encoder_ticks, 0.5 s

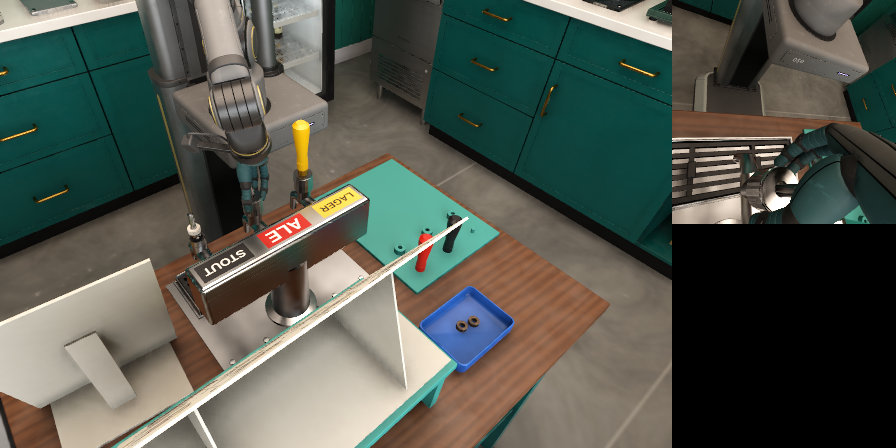R joints 40 29 16 89 -1 80 -156, 418 -181 205, 21 -23 -95, -64 70 -31, 45, tips 13 10 105, 20 68 106, 5 68 106. Torso joints 554. Base. Camera 968 -458 747, -54 46 -71, 63 77 2
2500,2379,2234,3061,2041,2959,272,45,13,10,105,20,68,106,5,68,106,554,0,0,2048

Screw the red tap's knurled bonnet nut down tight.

2501,2378,2231,3064,2049,2955,289,32,13,17,105,20,60,106,5,60,106,554,0,0,2048
